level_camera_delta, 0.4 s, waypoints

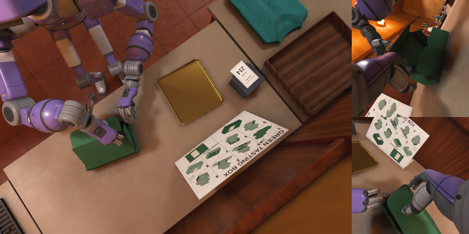R -252 979 92, -4 99 11, 74 10 -66, 64, tips 15 8 125, 24 86 125, 6 86 125, -10 40 66. L -201 1099 164, 26 59 -76, 51 59 63, 27, tips 16 -26 124, 23 -69 125, 7 -68 125, -10 -40 66. Base. Camera 1179, 0 99 15, 100 0 0

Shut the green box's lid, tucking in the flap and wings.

R495521492499518501485t500505500i500500500m500500500r500500500 L501505499501501498499t500501500i501504500m500500500r500500500 B499501500
